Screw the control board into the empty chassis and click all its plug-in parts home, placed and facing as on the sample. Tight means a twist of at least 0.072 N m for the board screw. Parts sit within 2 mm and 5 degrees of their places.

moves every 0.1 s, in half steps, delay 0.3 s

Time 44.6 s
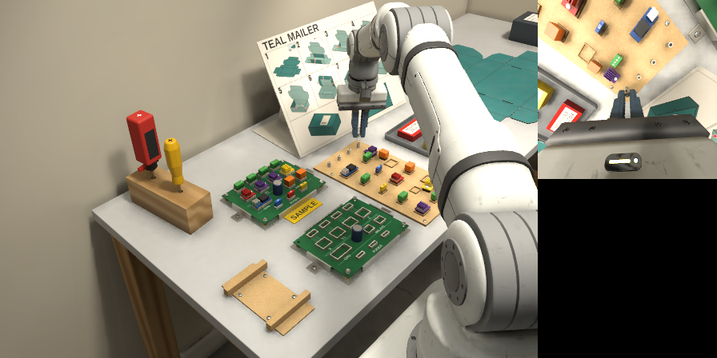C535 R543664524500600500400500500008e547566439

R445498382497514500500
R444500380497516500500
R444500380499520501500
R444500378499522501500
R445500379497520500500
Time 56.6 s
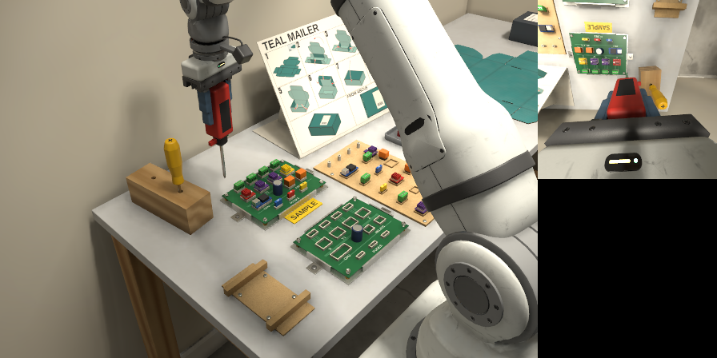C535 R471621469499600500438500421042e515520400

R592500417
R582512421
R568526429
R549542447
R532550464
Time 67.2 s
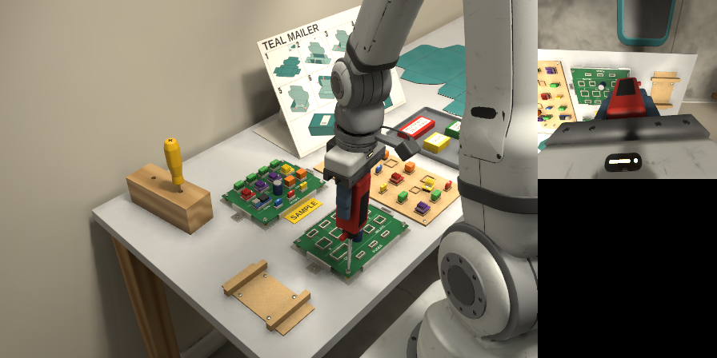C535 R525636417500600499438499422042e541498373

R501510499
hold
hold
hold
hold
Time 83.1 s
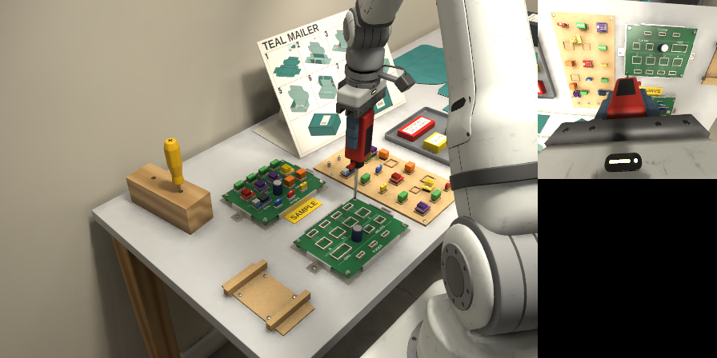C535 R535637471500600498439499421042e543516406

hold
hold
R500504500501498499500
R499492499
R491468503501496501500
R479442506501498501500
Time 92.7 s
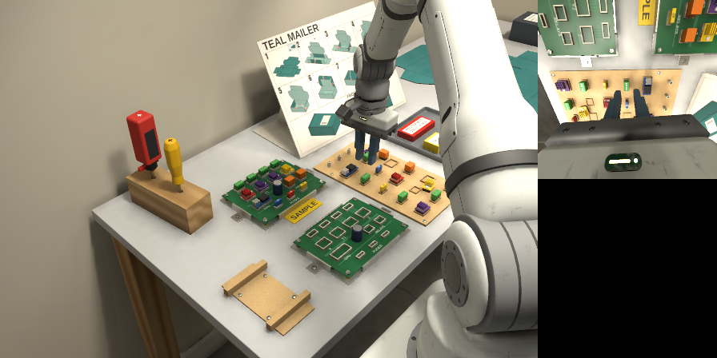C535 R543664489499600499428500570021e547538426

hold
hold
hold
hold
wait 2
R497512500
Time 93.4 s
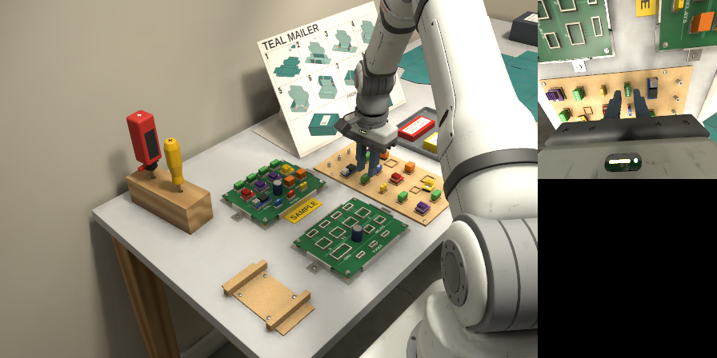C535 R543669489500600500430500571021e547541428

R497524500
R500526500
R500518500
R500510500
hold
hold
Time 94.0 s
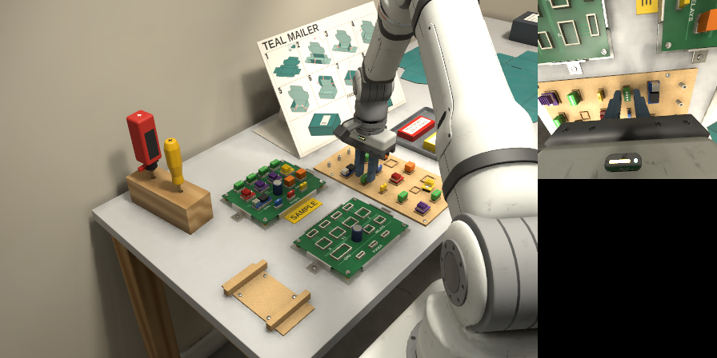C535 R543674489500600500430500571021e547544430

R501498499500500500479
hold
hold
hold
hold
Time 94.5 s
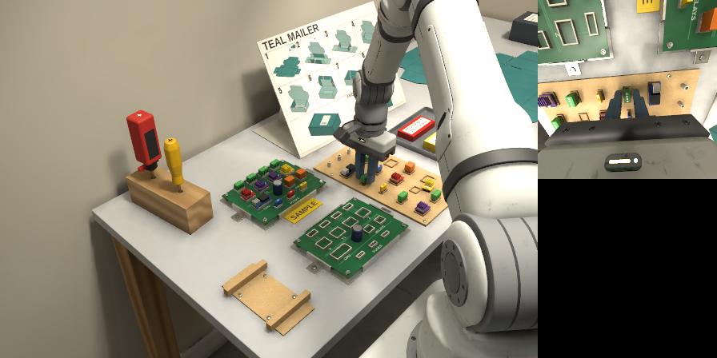C535 R543674489500600500430500571012e547544430

hold
R500488500
R499474499
R493456493
R485444481
R470448459
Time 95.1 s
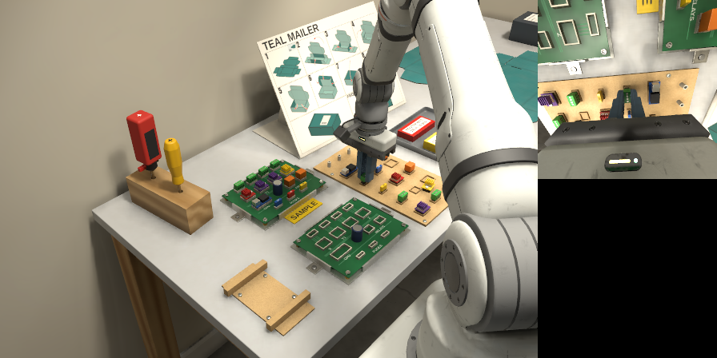C535 R543670489500600500430500571011e547543429

R454464436
R437482414
R427494398
R422498390
R421498391
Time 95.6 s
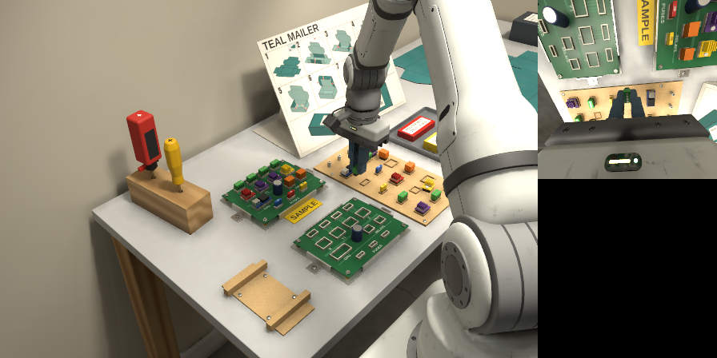C535 R531661473500600500430500571011e541529419

R429500402
R439506417
R457520439
R472536461
R485538481
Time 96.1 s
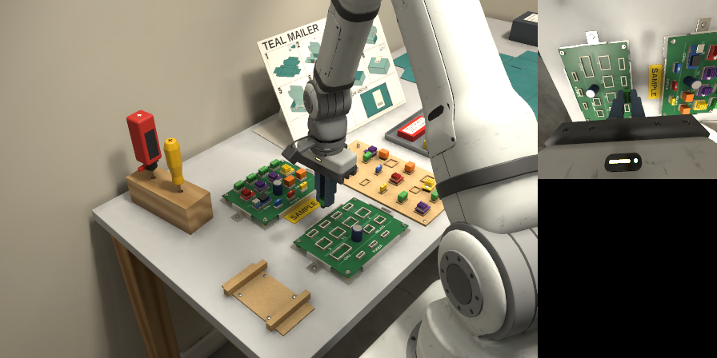C535 R513661447501600500430500571011e528521408

R495528494
R501514499
hold
R500500500
hold
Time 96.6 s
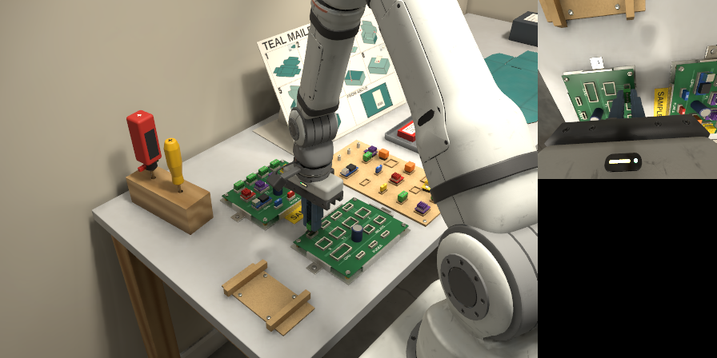C535 R510668444500600500430501571011e524525410

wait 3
R501506501
R501512501
R500516500
R500516500
R501520501
R500522500
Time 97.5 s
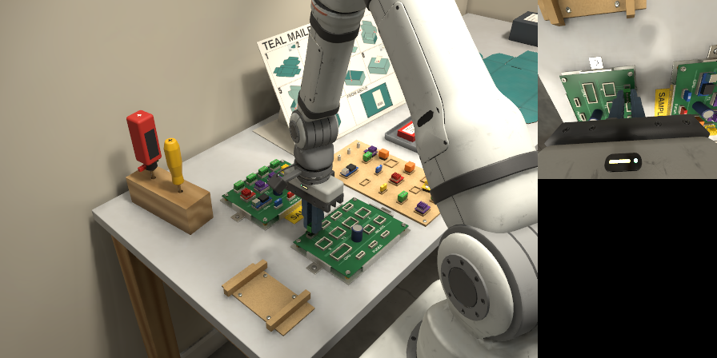C535 R510670444500600499430500571011e523526411

R500518500
hold
R500508500
R501500501
R501498501
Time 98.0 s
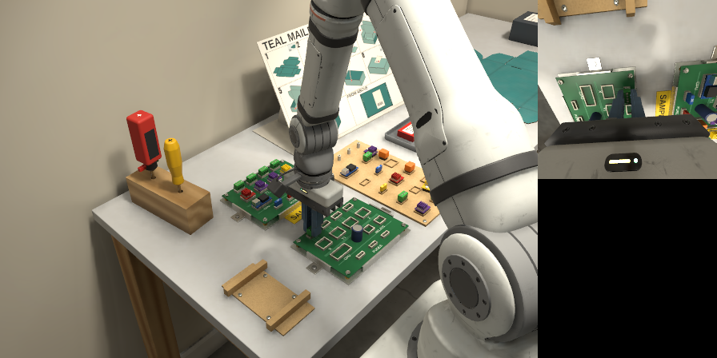C535 R510672444500600500430500571011e523527412

hold
hold
R500498500500500500510
R500498500500500500507
hold
hold
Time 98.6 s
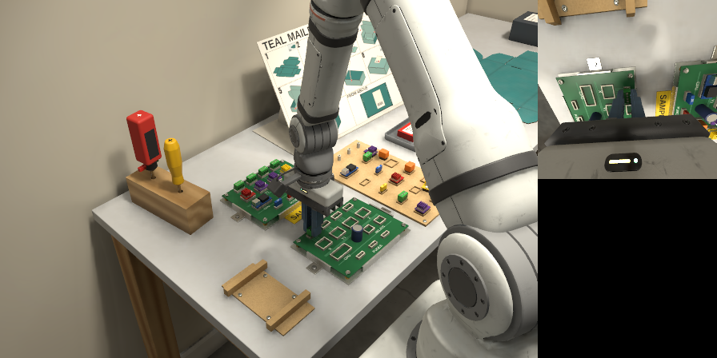C535 R510672444500600499430500571011e523527412

hold
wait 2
R500488500
R501476501
R510462505
R519458509500500500503
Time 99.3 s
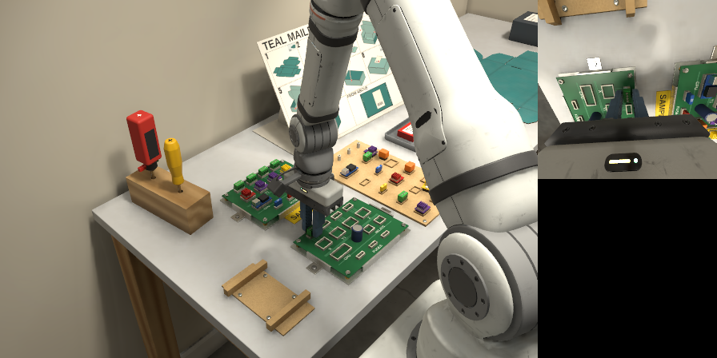C535 R510671444500600499430501571018e523526412

R540468523
R562484535
R589494549
R605498558
R615500562
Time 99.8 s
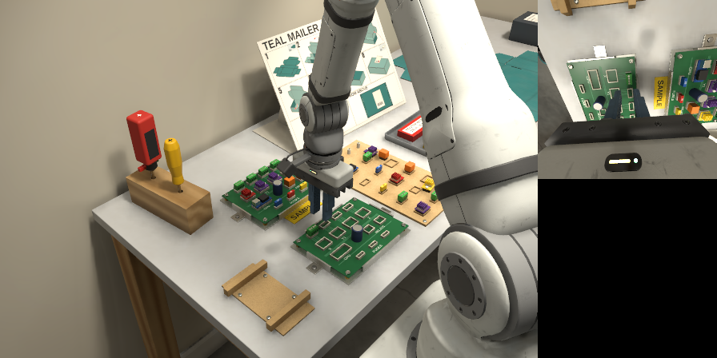C535 R518662448500600499430500571021e531521409

R616500564500502500500
R612502559
R603504555
R578514543
R554526529
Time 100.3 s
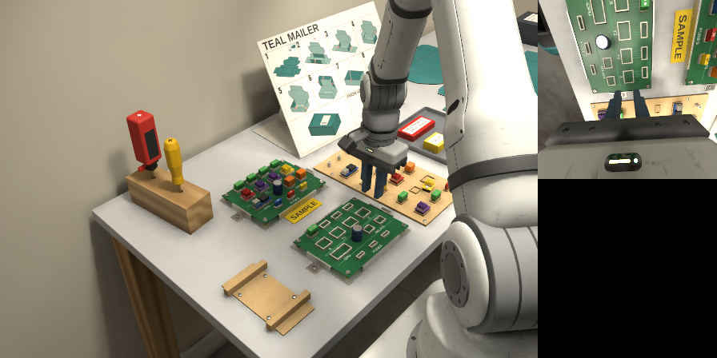C535 R548662464499600499431500572021e550525416

R529530517
R512526508
R503514500
R500504500
hold
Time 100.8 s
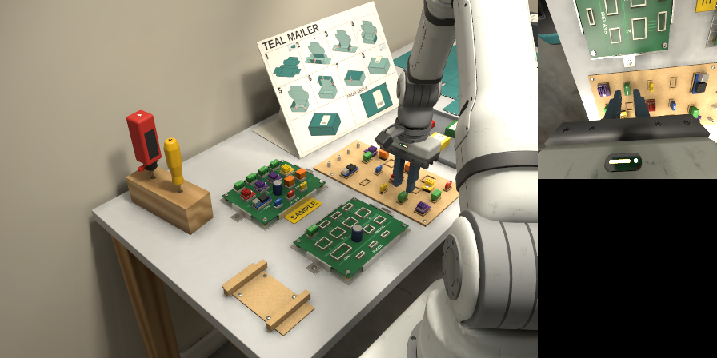C535 R561668472499600499431500572021e558532422

hold
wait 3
R499512499
R499524499
R499526499
R499518501
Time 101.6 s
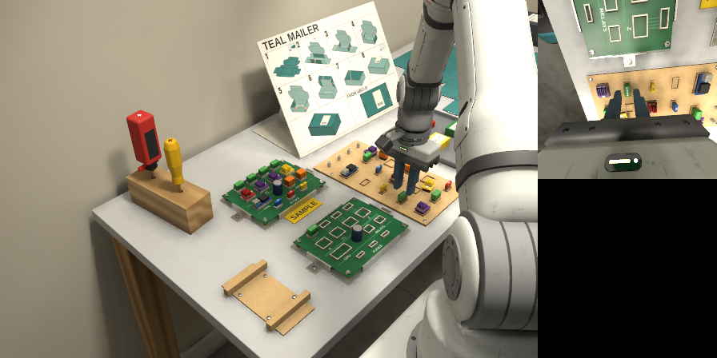C535 R561671471499600499431500572021e557533422

R500510500
hold
hold
R499498499500500500479
hold
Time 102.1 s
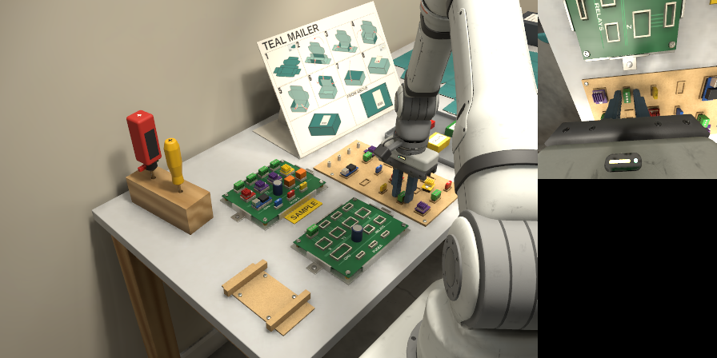C535 R561674472499600499431500572021e557536425

hold
hold
hold
hold
hold
hold
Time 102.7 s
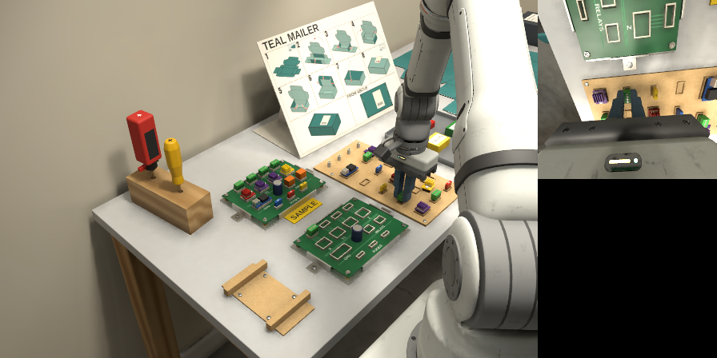C535 R560674471499600499431500572011e557536424

R500490500
R500478500
R494458497
R485446492
R462448483
R442462472
R417478460
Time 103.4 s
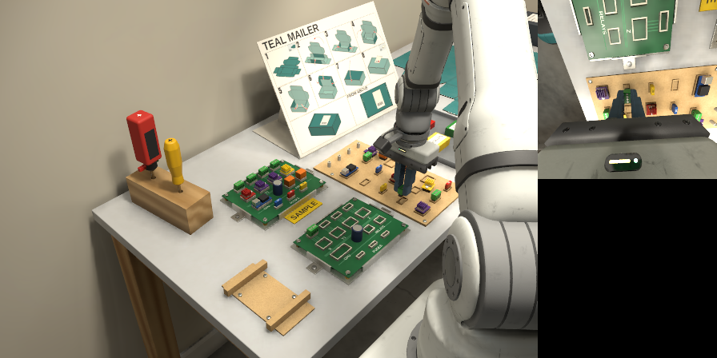C535 R559666471499600499431500572011e556530420

R398492452
R389498448500498500500
R389500448
R403502451
R419508460
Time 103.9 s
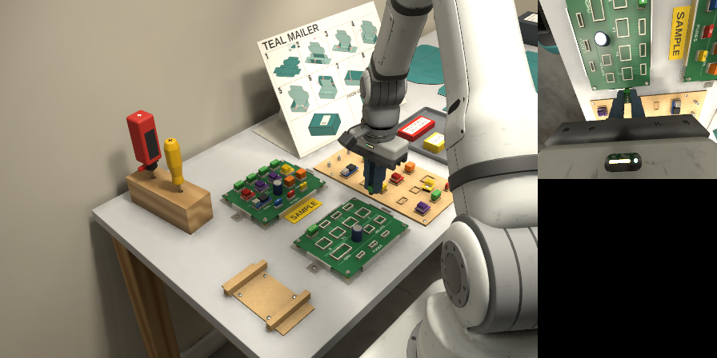C535 R536661460500600500430500572011e542523413

R443522471
R465536483
R483534494
R496526498
R500512500
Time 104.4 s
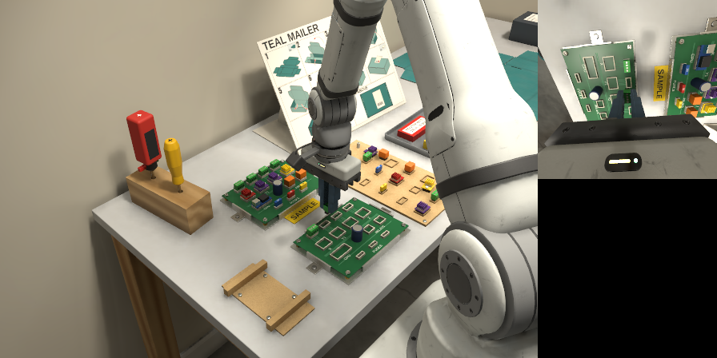C535 R517665450500600499430501571011e530524411

hold
R500500500
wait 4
R500504500
R500510500
R500516500
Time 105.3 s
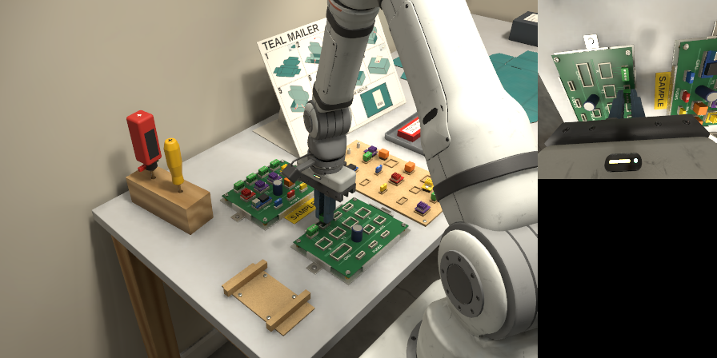C535 R517669450500600499430500571011e529526413

R500516500
R500520500
R500524500
hold
hold
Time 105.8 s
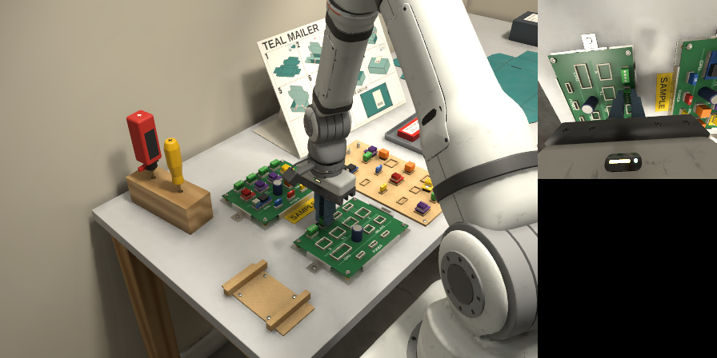C535 R517671450500600500430500571011e528528415

R500508500
R500500500
R500498500
hold
hold
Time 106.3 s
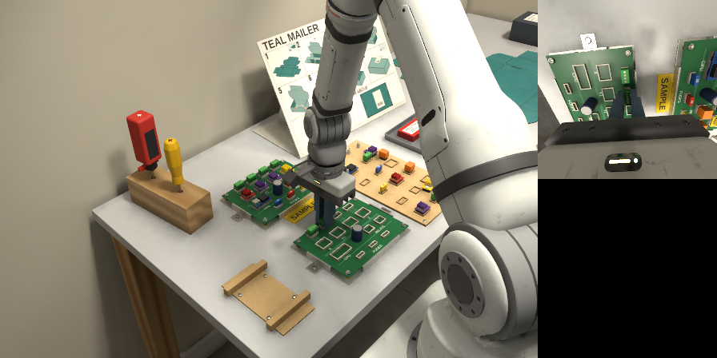C535 R517672450500600499430501571011e528528415

R500496500500500500510
R500496500500500500507
hold
hold
hold
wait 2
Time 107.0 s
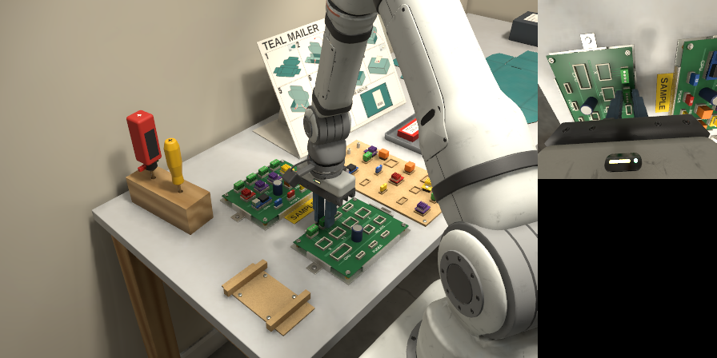C535 R517671450500600499430500571018e528528415

hold
R500490500
R501478501
R504464507
R509458516500500500503
R520468536
R529482558
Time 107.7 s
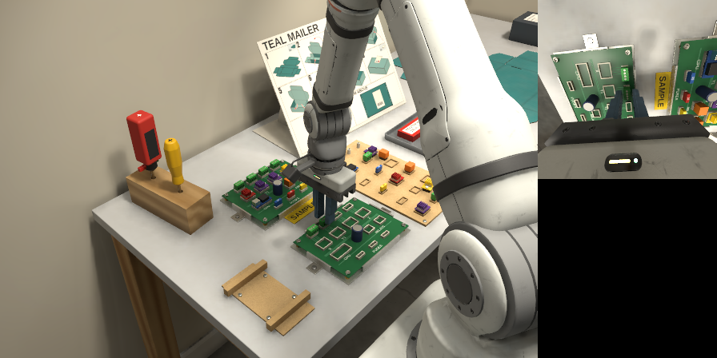C535 R517666451500600499430500571018e529525413

R542494584
R551498602
R558500613
R559502617
R559502617
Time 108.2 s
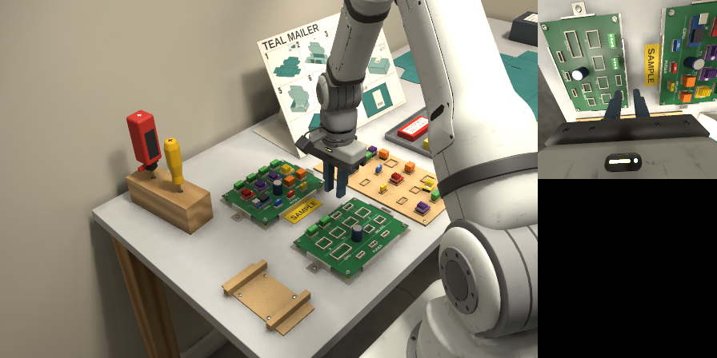C535 R526662469500600499430501571021e537528417

R558500615
R555500607
R549504594
R537516572
R525528550
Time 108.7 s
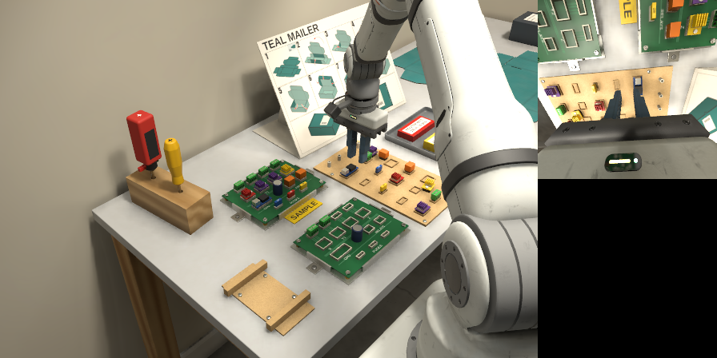C535 R543662502500600499430501571021e546544429

R513530529
R505524512
R501512501
R500504500
hold
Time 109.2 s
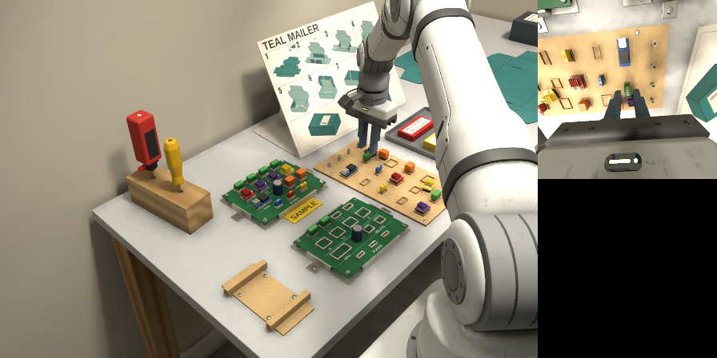C535 R547669511500600499430500571021e549557436

hold
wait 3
R500512500
R501524499
R501526499
R500516500
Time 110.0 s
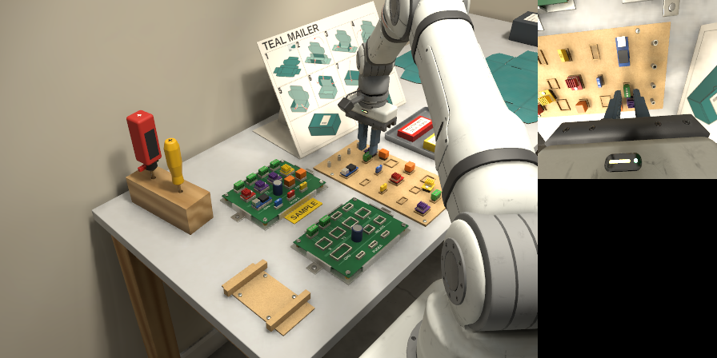C535 R547670512500600499430500571021e549558436

R500508500
hold
hold
R500500500500500500479
hold
